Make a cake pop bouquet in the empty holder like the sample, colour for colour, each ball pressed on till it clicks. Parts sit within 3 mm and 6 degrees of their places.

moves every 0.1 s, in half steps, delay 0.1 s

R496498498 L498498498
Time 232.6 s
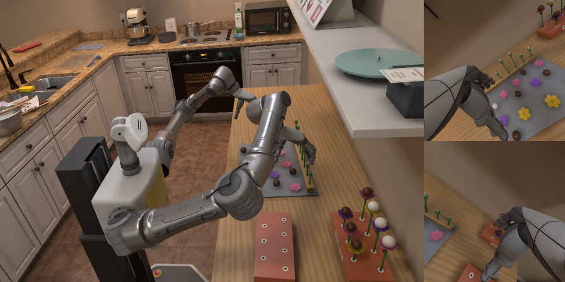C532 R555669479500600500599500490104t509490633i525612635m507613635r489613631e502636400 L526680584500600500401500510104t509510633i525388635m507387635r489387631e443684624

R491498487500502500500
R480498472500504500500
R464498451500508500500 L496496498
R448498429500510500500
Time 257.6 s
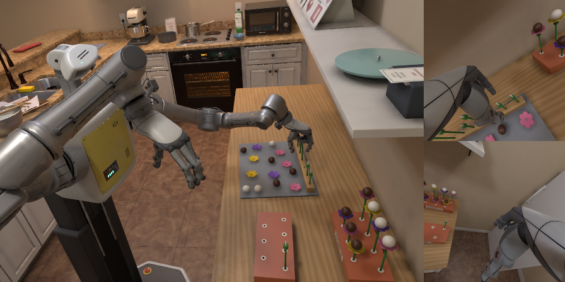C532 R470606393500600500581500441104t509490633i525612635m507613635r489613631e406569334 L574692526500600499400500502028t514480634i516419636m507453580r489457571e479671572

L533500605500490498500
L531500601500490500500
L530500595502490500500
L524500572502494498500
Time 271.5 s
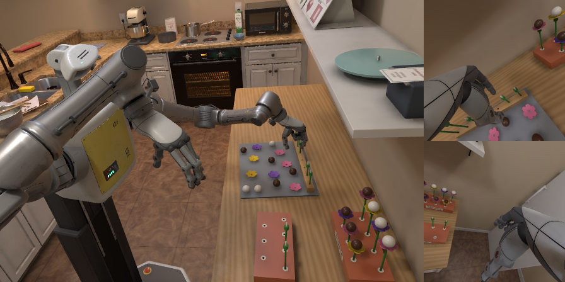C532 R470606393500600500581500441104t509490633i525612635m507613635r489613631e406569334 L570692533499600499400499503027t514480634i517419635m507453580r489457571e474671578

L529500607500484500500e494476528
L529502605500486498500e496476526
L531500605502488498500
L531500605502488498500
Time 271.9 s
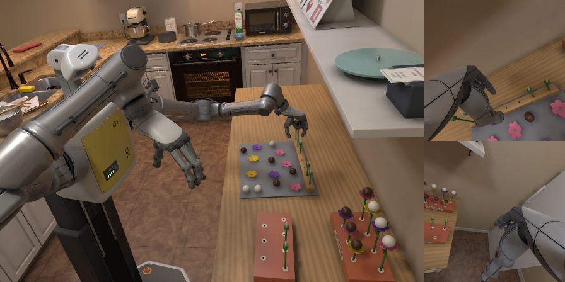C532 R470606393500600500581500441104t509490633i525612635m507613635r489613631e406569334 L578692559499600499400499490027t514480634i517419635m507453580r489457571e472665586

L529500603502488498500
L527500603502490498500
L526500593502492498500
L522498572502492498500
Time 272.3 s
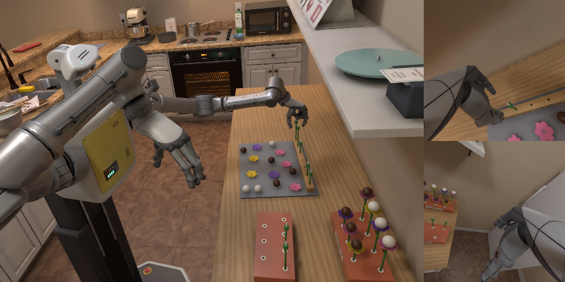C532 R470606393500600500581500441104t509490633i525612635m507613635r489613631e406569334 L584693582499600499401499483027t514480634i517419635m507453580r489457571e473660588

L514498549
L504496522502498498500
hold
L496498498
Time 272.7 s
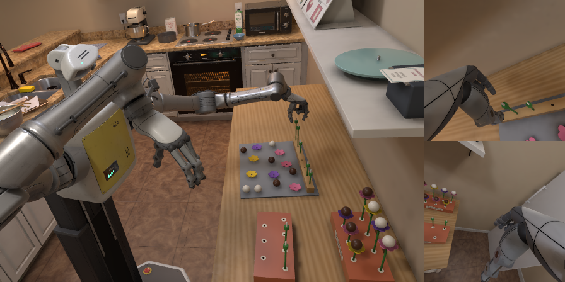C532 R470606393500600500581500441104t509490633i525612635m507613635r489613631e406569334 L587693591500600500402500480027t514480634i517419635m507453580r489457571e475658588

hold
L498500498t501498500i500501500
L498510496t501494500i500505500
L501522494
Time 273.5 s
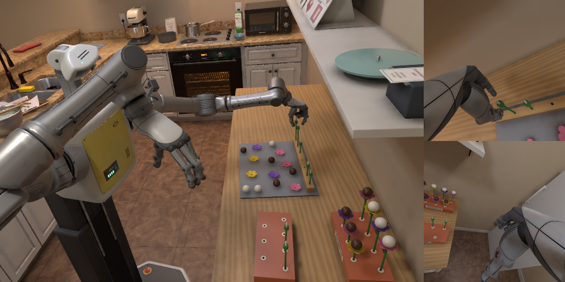C532 R470606393500600500581500441104t509490633i525612635m507613635r489613631e406569334 L587701591500600500402500480016t515472634i517426635m507453580r489457571e475662586

L498512498t501496500i500505500
Lt501496500i500505500
Lt501496500i500505500
Lt500496500i500505500
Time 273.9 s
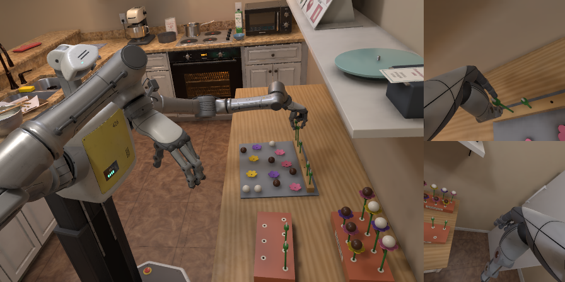C532 R470606393500600500581500441104t509490633i525612635m507613635r489613631e406569334 L588704590500600500402500480009t516467634i517432636m507453580r489457571e474662585

Lt500496500i500505500
Lt501496500i501506500
Lt500496499i501505499
Lt501490497i502510496m500500497r500499498
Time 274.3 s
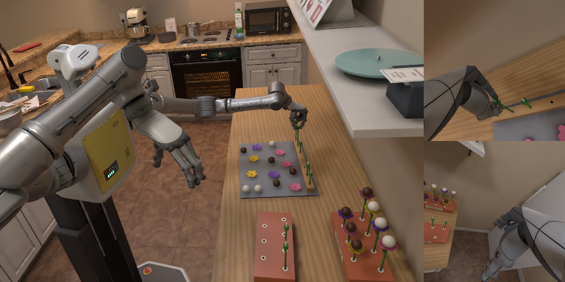C532 R470606393500600500581500441104t509490633i525612635m507613635r489613631e406569334 L588704590500600500402500480004t516465635i517436636m507453580r489457571e474662585

Lt502483494i503516493r500500497
Lt502483494m500500496r500500497
Lt502482494i503517494m500500497r500500497
Lt501483495i502517494m500500497r500500497
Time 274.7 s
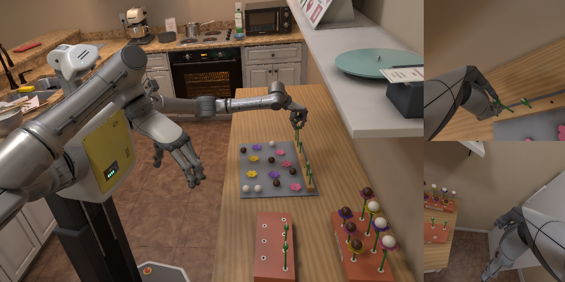C532 R470606393500600500581500441104t509490633i525612635m507613635r489613631e406569334 L588704590500600500402500480003t516464634i518437635m507453577r489456568e474662585

Lt502483495m500500497r500500497
Lt502483494m500500497r500499497
Lt502483494m500500497r500499497
Lt502483494m500500497r500499497
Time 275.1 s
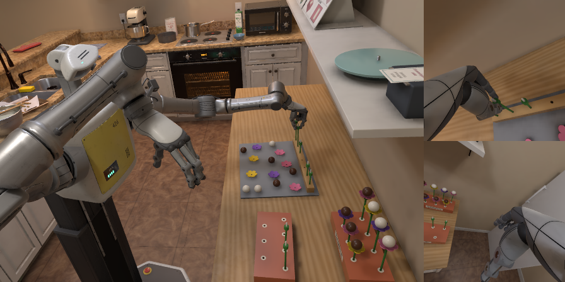C532 R470606393500600500581500441104t509490633i525612635m507613635r489613631e406569334 L588704590500600500402500480002t516463634i517437636m507452573r489456564e474662585

L496496496t502483494m500500497r500499497
Lt502483494m500500497
Lt502483494m500499497r500499499
L496496498t502483494r500499499
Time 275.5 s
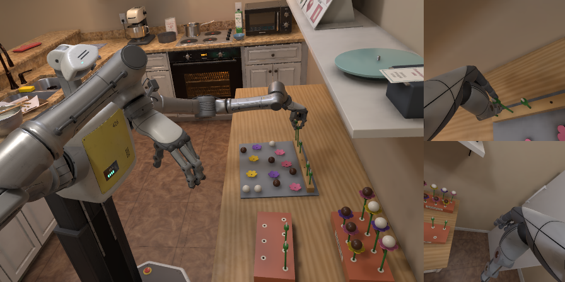C532 R470606393500600500581500441104t509490633i525612635m507613635r489613631e406569334 L588704590500600500402500480003t516463634i517437636m507452569r489455561e474662585

Lt502483494
Lt502483494
L496488498t502483494
L496474498t502483494
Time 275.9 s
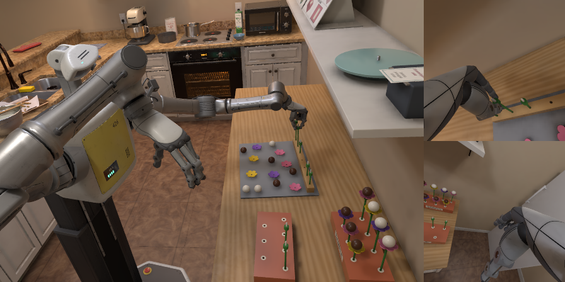C532 R470606393500600500581500441104t509490633i525612635m507613635r489613631e406569334 L587703590500600500402500480003t516463634i517437636m507451567r489454560e474662585

L496462500t502483494
L496454500t502483494
L492454495t502483494
L483456490500502500500t502483494
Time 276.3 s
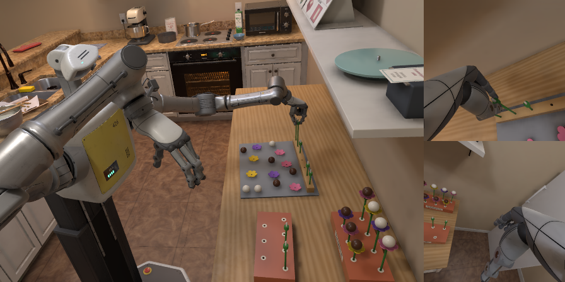C532 R470606393500600500581500441104t509490633i525612635m507613635r489613631e406569334 L587695590500600500402500480003t516463634i517437636m507451567r489454560e475659587

L463464483500504500500t501484494i503518493
L438474471500506500500t501484495
L424486451500510502500t501484495e449512538
L424492433498512502500t501483495
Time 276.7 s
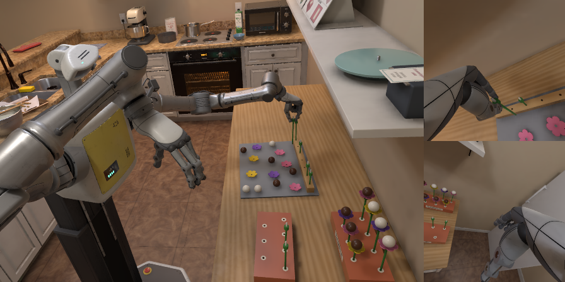C532 R470606393500600500581500441104t509490633i525612635m507613635r489613631e406569334 L576689583501600501401501484003t516464634i517437635m507451567r489454560e466661594

L435496416498512502500t502483495
L450496403500512502500t502483495
L463496396500514502500t502483494
L471496393498516502500t502483494
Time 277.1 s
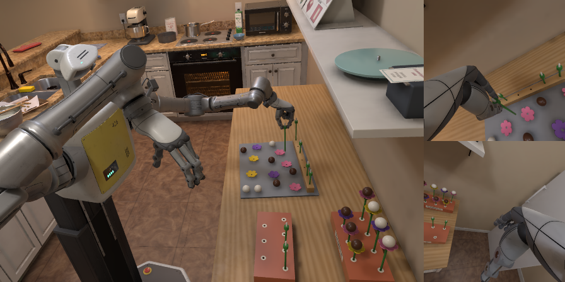C532 R470606393500600500580500441104t509490633i525612635m507613635r489613631e406569334 L565688564501600501400501493003t516464634i517437635m507451567r489454560e462665595

L475494393498516502500t502483494
L477492392498516500500t501483494
L477492392500516500500t501483494
L477492392500518502500t501483494
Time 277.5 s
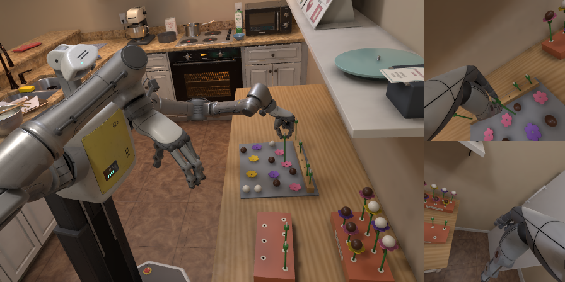C532 R470606393500600500581500441104t509490633i525612635m507613635r489613631e406569334 L561688541501600501400501505003t516463634i517437635m507451567r489454560e466668588

L479492394498518502500t501483495
L479492394498518500500t501483495
L479492394500518500500t501483494
L479492394500518500500t501483494
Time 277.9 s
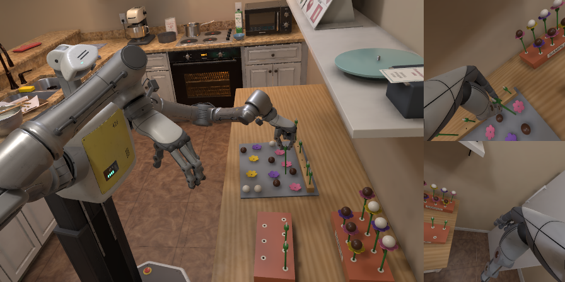C532 R470606393500600500581500441104t509490633i525612635m507613635r489613631e406569334 L557686518500600501402500519003t516464634i517437635m507451567r489454560e474671579

L479492394498516500500t501483494
L479494394498516500500t501483494
L479494396500518500500t501483494
L477494396500516500500t501483494
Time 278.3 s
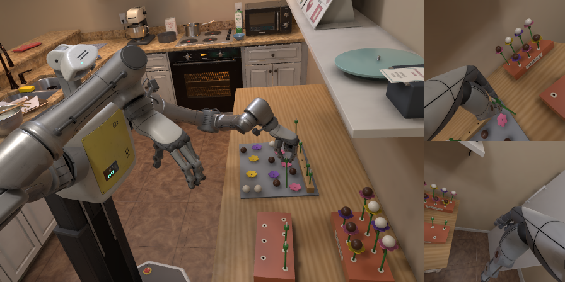C532 R470606393500600500581500441104t509490633i525612635m507613635r489613631e406569334 L554686497500600500404500529003t516463634i517437635m507451567r489454560e479673570

L477496396498516500500t501483494
L475500395498514500500t501483495
L473504395498514500500t501483495
L471506397498514500500t501483494
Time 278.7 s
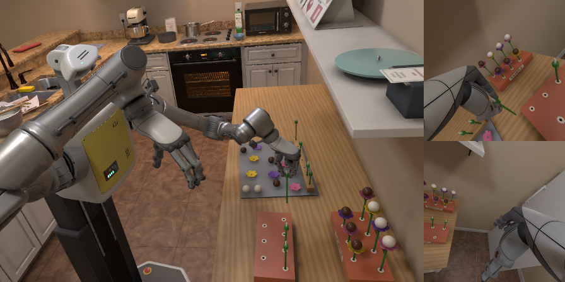C532 R470606393500600500581500441104t509490633i525612635m507613635r489613631e406569334 L549686472500600500409500541003t516464634i517437635m507451567r489454560e487675551

L471508401500512500500t501483494e516502431
L470510405500510500500t501483494e514500433
L473510421498508500500t501483494
L479508444498506500500t501483494
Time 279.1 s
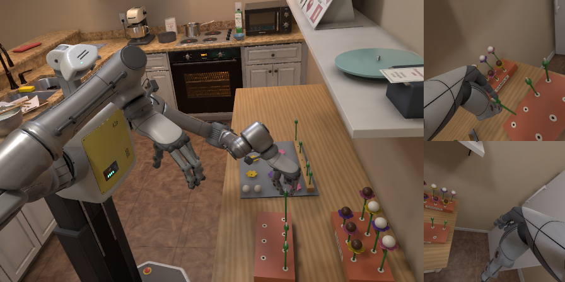C532 R470606393500600500581500441104t509490633i525612635m507613635r489613631e406569334 L544688451500600501412500548003t516463634i517437635m507451567r489454560e490675537

L487506469t501483494
L493502489t501483494
Lt501483494
Lt501483495
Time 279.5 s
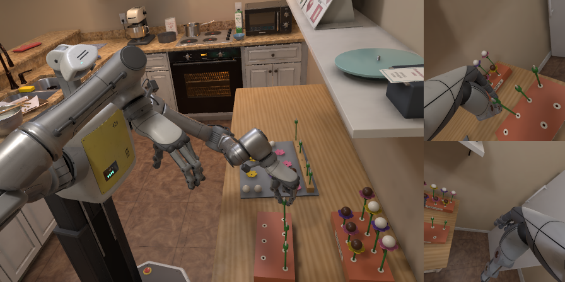C532 R470606393500600500581500441104t509490633i525612635m507613635r489613631e406569334 L542689447500600500413500549003t516463634i517437635m507451567r489454560e490676534

L500498502t501483495
L500500502t501483494
L502506502498500502500t501483494
L502512504498500504500t501483494
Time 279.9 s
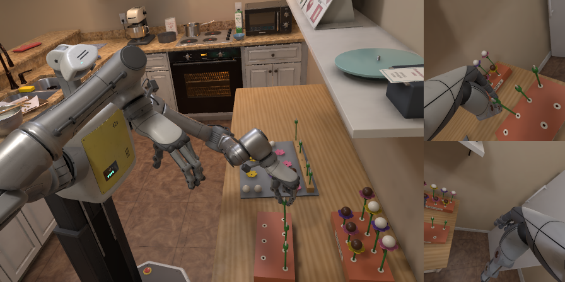C532 R470606393500600500581500441104t509490633i525612635m507613635r489613631e406569334 L542690447500600500413500549003t516463634i517437635m507451567r489454560e489676534

L502514504498500504500t501483494
L502510504t501483494
Lt501483494
Lt501483494
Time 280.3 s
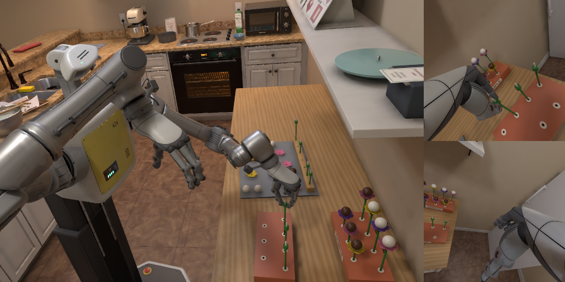C532 R470606393500600500581500441104t509490633i525612635m507613635r489613631e406569334 L543692447498600499413499549003t516463634i517437635m507451567r489454560e489677535

Lt501483494
Lt501483495
Lt501483495
Lt501483494
L498500504t501483494
Lt501483494
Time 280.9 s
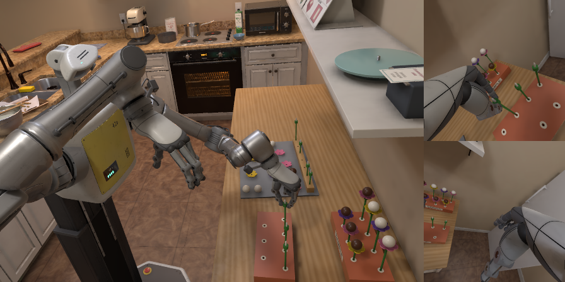C532 R470606393500600500581500441104t509490633i525612635m507613635r489613631e406569334 L543692447498600499413499549003t516463634i517437635m507451567r489454560e489677535

L500500504t501483494
Lt501483494
L498498502t501483494
Lt501483494
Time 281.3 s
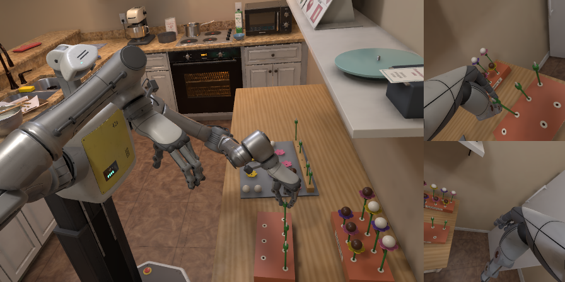C532 R470606393500600500581500441104t509490633i525612635m507613635r489613631e406569334 L543693447498600499413499549003t516463634i517437635m507451567r489454560e489677535

Lt501483494
L496498500t501483494
L496504500t501483495
L498508502t501483495
L498506502t501483494
Lt501483494
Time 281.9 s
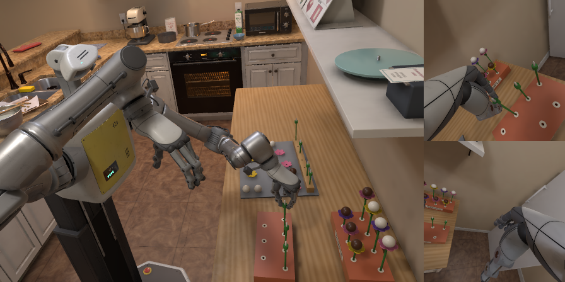C532 R470606393500600500581500441104t509490633i525612635m507613635r489613631e406569334 L543694447498600499413499549003t516464634i517437635m507451567r489454560e488678535

Lt501483494
Lt501483494
L498500502t501483494
L498508502t501483494
L498518502t501483494
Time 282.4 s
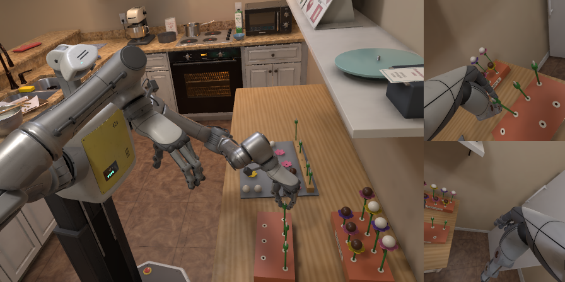C532 R470606393500600500581500441104t509490633i525612635m507613635r489613631e406569334 L543695447498600499413499549003t516463634i517437635m507451567r489454560e488678535

L498526502t501483494
L500526502t501483494
L500522502t501483494
L498516502t501483495
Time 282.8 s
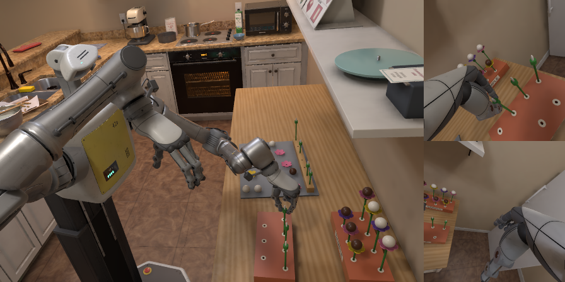C532 R470606393500600500581500441104t509490633i525612635m507613635r489613631e406569334 L543700447498600499413499549003t516463634i517437635m507451567r489454560e486681535

L498508502t501483495
L498502502t501483494
Lt501483494
Lt501483494
Lt500487496i502513495
L498496502t500496499i501505499
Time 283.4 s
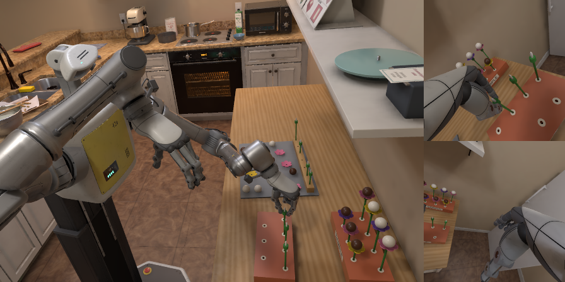C532 R470606393500600500581500441104t509490633i525612635m507613635r489613631e406569334 L543702447498600499413499549003t516463634i517437635m507451567r489454560e485681536

Lt500501500i500499500
hold
L498494502t500501500
L498478502i500499500
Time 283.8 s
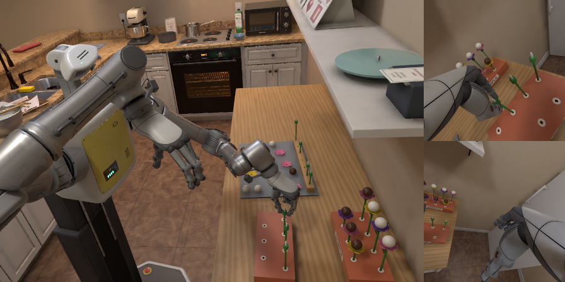C532 R470606393500600500581500441104t509490633i525612635m507613635r489613631e406569334 L543701447498600499413499549006t516465634i517435636m507451567r489454560e485681536

L500462502t500503500i500497500
L500454502t499506499i499492499m500501503r500501503
L501452508500498500500t498509500i499490500m500501505r500501506
L506460529500496500500t498510500i499489500m499501509r500501507
